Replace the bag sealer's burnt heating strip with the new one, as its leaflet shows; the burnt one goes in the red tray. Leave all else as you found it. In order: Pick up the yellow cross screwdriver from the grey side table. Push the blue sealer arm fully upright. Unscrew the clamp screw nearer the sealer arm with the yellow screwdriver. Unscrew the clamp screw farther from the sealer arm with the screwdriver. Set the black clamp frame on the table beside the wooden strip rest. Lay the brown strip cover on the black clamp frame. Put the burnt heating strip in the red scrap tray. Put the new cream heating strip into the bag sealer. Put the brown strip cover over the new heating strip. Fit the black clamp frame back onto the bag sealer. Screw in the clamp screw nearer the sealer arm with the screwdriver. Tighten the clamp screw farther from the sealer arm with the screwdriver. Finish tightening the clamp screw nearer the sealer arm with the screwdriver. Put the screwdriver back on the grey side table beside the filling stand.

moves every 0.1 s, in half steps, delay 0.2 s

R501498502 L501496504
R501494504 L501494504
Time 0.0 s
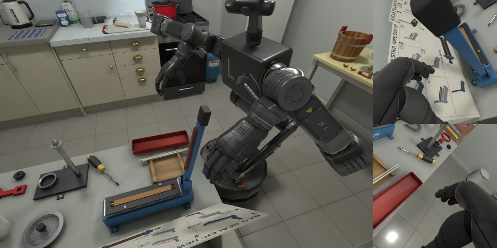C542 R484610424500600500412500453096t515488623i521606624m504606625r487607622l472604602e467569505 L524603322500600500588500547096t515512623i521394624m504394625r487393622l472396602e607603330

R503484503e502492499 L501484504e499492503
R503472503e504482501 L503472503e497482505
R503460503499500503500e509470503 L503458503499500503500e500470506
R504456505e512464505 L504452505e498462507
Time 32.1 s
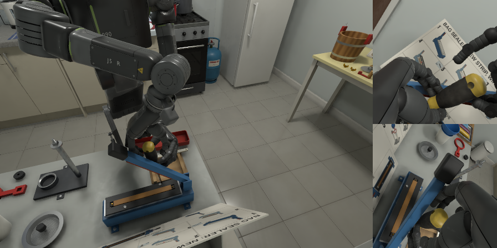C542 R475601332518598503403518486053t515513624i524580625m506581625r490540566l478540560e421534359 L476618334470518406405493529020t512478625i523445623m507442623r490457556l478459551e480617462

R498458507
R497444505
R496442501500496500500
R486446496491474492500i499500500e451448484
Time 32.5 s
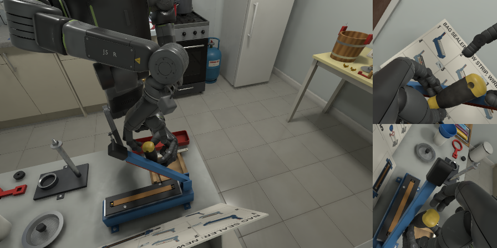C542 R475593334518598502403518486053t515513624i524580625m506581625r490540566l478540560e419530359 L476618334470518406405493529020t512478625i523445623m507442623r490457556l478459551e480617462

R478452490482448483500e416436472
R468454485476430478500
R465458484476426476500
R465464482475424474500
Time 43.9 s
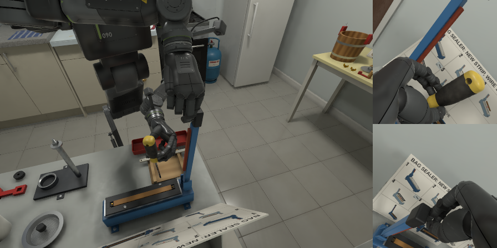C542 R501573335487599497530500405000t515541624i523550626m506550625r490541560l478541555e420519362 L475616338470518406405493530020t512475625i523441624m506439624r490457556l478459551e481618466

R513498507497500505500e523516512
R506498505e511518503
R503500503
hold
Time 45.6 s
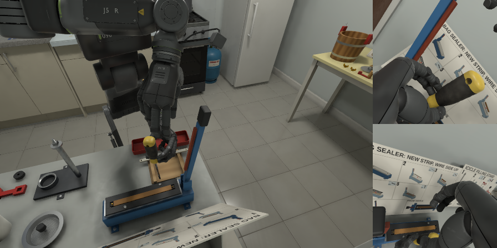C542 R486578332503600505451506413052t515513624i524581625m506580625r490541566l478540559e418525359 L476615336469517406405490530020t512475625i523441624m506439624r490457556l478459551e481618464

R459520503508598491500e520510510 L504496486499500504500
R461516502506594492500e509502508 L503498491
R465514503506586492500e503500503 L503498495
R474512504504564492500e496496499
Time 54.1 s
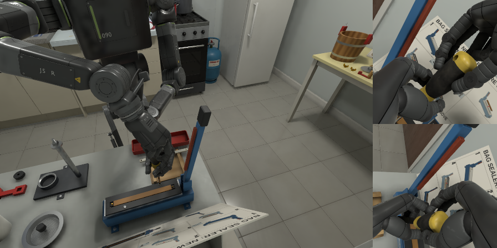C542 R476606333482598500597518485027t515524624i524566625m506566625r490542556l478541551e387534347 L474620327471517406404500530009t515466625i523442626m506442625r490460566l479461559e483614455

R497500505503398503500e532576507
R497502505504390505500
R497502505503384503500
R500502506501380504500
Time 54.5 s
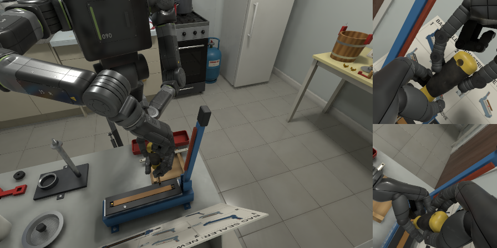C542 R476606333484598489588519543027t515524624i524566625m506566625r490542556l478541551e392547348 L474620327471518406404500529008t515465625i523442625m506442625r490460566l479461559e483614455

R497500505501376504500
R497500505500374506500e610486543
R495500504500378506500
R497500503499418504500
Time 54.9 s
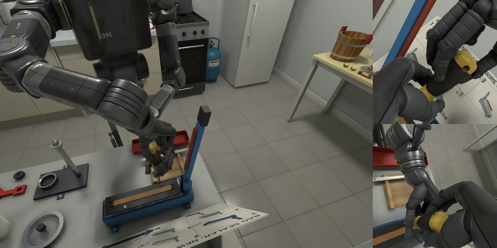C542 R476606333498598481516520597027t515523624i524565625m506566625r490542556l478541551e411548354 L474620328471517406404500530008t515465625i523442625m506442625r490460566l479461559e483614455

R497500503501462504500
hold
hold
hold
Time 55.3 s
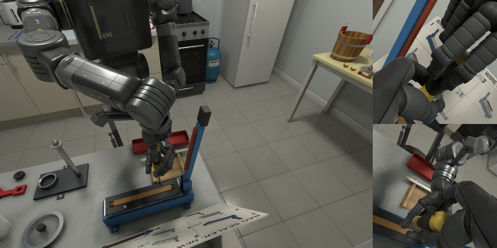C542 R476606334503598481480519596027t514523624i524565625m506566625r490542556l478541551e419546359 L474620328471517406404500530008t515465625i523442625m506442625r490460566l479461559e483614455

R501500502498504501500t501509498i499496499m500496498
R501500502498506501500t500501500i500499500m500499500
R499498503498516501500t500499500i500501500m500501500
R499498503500530500500t500499500i500502500m500502500
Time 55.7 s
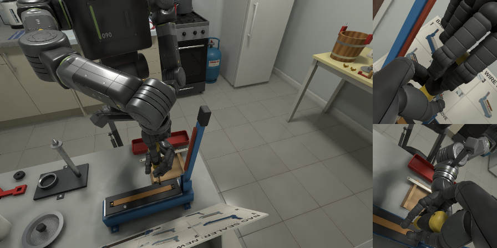C542 R476606334503598481480519596028t514523624i524565625m506566625r490542556l478541551e419546358 L474620328471517406404500530008t515465625i523442625m506442625r490460566l479461559e483614455

R501496502497566499500t500499500i500503500m500503500e452498473
R503492501497600497500t500498500i500503500m500503500
R502484506495620497500t501493500i500509500m500510500r500499502l500499502
R504478507494622495500t501488500i500514500m500514500r500498506l500498505e405490465
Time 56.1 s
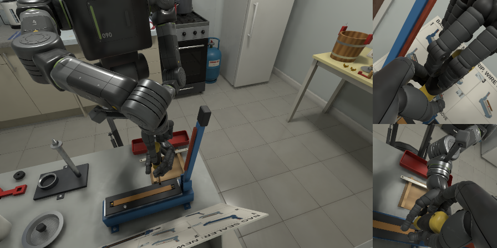C542 R477606333495598480521521595033t514521624i524568625m506569625r490542556l478541551e410546354 L474620327471517406404500530008t515465625i523442625m506442625r490460566l479461559e483614455

R505478509494618495500t501491500i500513500r500499506l500499504e412476473
R507478508494614494500r500500503e429468481
R504484507496608493500t500499500m501502500r500500502l501500502e443464486
R506482505496602493500r500500502e458462492
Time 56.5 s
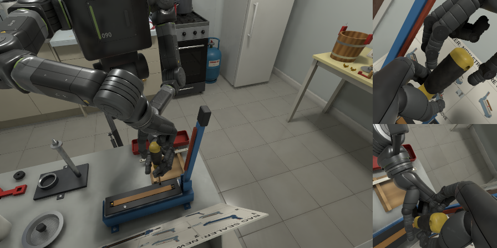C542 R477603334483597484579523557056t515511624i524582625m506582625r490540562l478540555e393543348 L474621327471518406404500530008t515465625i523442625m506442625r490460566l479461559e483615455

R501492504496600493500l500500502e474466496
R501494502496598493500r500500502l500500502
R501496502498600492500r500500502
R500498500498600492500
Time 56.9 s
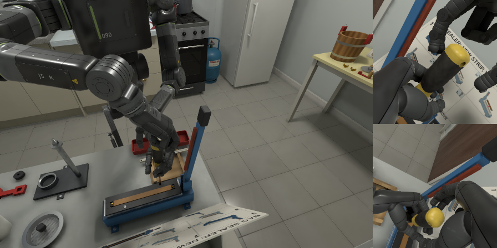C542 R477600335480598496597519483058t515510624i524583625m507583625r490540564l478540558e387535347 L474620327471517406404500530008t515465625i523442625m506442625r490460566l479461559e483614455

R501496502496604493500r500500501l501500501
R501496502496610493500
R501498502498616492500
R498498501498622492500
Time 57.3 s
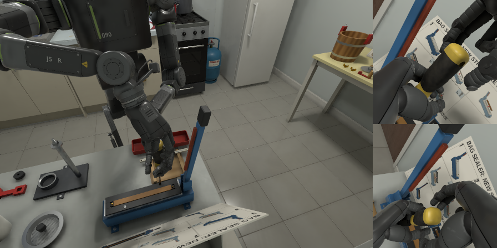C542 R477600335485599506570515430058t515510624i524583625m507583625r490540566l479539559e390533347 L474620327471517406404500530008t515465625i523442625m506442625r490460566l479461559e483614455

R498498501496624493500e575508518
R497498503496624495500
R497498505496622495500e575510527
R497498505498624492500
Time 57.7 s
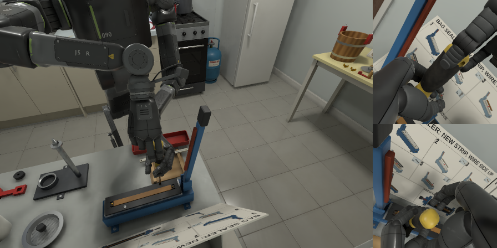C542 R477600335499599511496511401058t515510624i524583625m507583625r490540566l479539559e403534351 L474620327471517406404500530008t515465625i523442625m506442625r490460566l479461559e483614455

R498498507498624492500
R496498508498622494500
R498500507498620494500e558528532
R498500507496596495500
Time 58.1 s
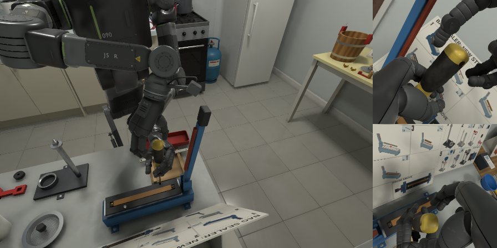C542 R477600335511599505423512437058t515510624i524583625m507583625r490540566l479539559e416539356 L474620328471517406404500530008t515465625i523442625m506442625r490460566l479461559e483614455

R497498505497552497500
R497498503500516500500
hold
hold
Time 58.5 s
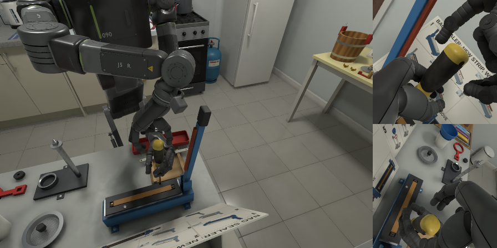C542 R477600335514599496402514486058t515510624i524583625m507583625r490540566l479539559e421542359 L474620328471517406404500530008t515465625i523442625m506442625r490460566l479461559e483614455

R501498502
hold
R504500501499502503500t500505500i499495500m500495500
R511506501499504504500
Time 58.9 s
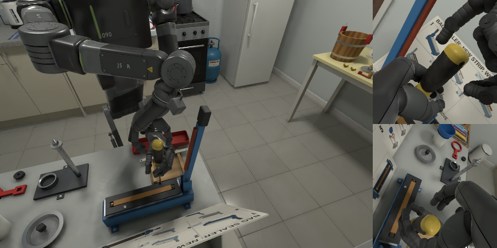C542 R477600335514599497402513486058t515510624i524583625m507583625r490540566l479539559e421542360 L474620328471517406404500530008t515465625i523442625m506442625r490460566l479461559e483614455

R511512501500504506500t500505500i500495500m500495500
R504516501t500504500i500495500m500495500
R500516500t500504500i500495500m500495500
R498512501500498500500t500504500i500495500m500495500
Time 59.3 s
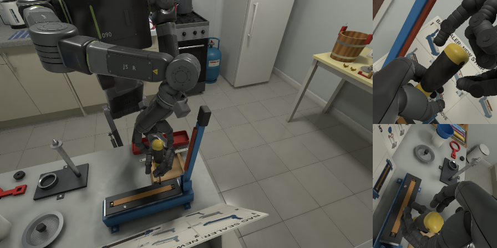C542 R479602335511599496401510488048t515515624i524578625m507578625r490540566l479539559e426544363 L474620328471517406404500530008t515465625i523442625m506442625r490460566l479461559e483614455

R498508501t500504500i500495500m500495500
R499504503500498500500t500504500i500495500m500495500
R499502503t500504500i500495500m500495500
R499500503500498500500t500504500i500495500m500495500
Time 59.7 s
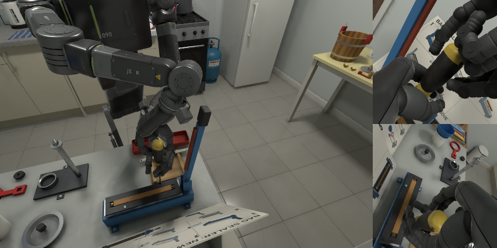C542 R479605335510599496401510487035t515520624i524571625m507570625r490540566l479539559e426545363 L474620328471517406404500530008t515465625i523442625m506442625r490460566l479461559e483614455

R496498499502472499500t500504500i501500500m500495500
R492498494506426498500t500505500i500501500m500495500e451480465
R487498492508392498500t500501500i500499500m500499500e426470452
R485500492510378497500t500506498i499495499m500497498r500500499e415472451
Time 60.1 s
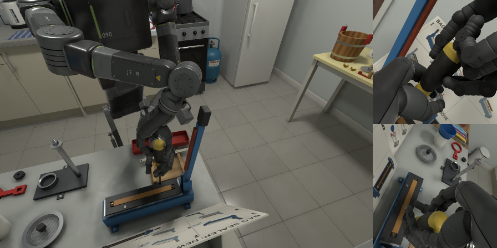C542 R479605335511599500407511466028t516524625i524569625m507566626r490540566l479539559e422543360 L474620328471517406404500530008t515465625i524441626m506442625r490460566l479461559e483614455

R490500495508374499500t500511497i499493498m499495497r500500497l500500497e418474459
R494500495504374501500t500515496i499493498m499494497e422480466
R500498500503376501500r500500497
R503498501503376503500r500500497l501500498e424486478
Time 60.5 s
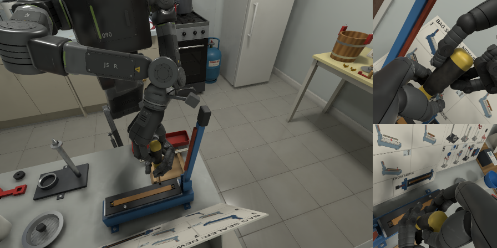C542 R476606333507599513455514412026t516525624i524566625m506565625r490540564l479540558e405538351 L474620328471517406404500530008t515465625i523441626m506442625r490460566l479461559e483614455

R503500503501374504500t501513497m500494498l501501498
R503500503501374504500r500500497l501501498
R501500504503380501500r500500497l500500498e444502490
R501500504503390501500e463494495
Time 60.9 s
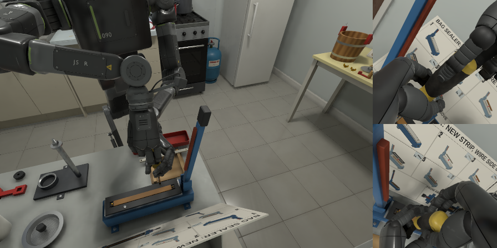C542 R476606333490599512547516413025t515525624i524566625m506565624r490540561l479540555e392537347 L474620327471517406404500530008t515465625i523441626m506442625r490460566l479461559e483614455

R501498504501396502500r500501497l500500498
R501500504501400502500
R501500504503404501500
R501500504503404501500t500513497r499501499l500501499
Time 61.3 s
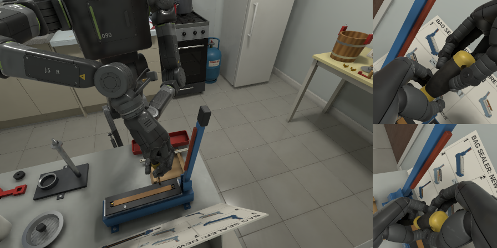C542 R476606334482598502593517468025t515525624i524566625m506565625r491541557l479540552e386537346 L474620327471518406404500530008t515465625i523441626m506442625r490460566l479461559e483615455

R502500506501402504500
R502498506501398504500e538548509
R499500504501392504500r500502499l500501499
R497500505501384504500
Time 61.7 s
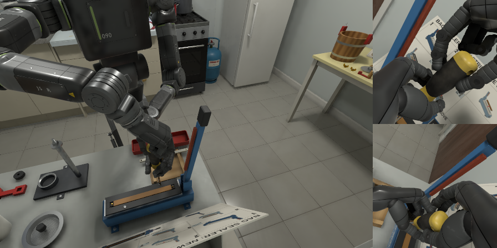C542 R476606333482598493595519524025t515525624i524566625m506565625r490542556l478541552e389545347 L474620327471518406404500530008t515465625i523441626m506442625r490460566l479461559e483615455

R497500505501378504500
R497500505501376504500
R497500505501376504500e605484540
R497498503499376504500
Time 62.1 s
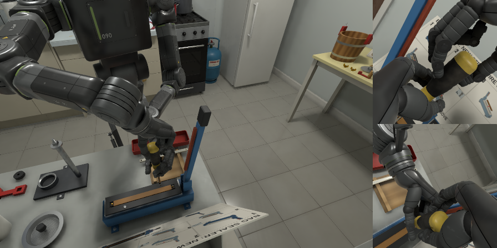C542 R476606333491598483548519585025t515525624i524566625m506565625r490543556l478542551e405549352 L474620327471518406404500529008t515465625i523441626m506442625r490460566l479461559e483615455

R498498501499414504500
R499498503499458504500
hold
Rt501511498i499495499m500495499
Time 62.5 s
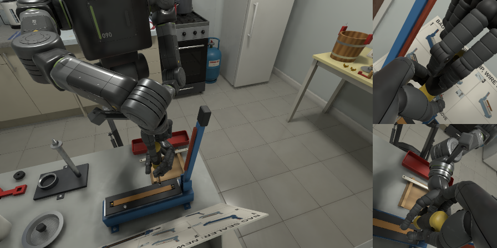C542 R477606334503598482482519597025t515525624i524566625m506565625r490543556l478542551e419547358 L474620328471517406404500530008t515465625i523441626m506442625r490460566l479461559e483614455

Rt500508498i499496499m501496499
Rt500505499i500498499m500498499
R499498503498502501500t500501500i500499500m500499500
R499498503498508501500t500499500i500501500m499501500
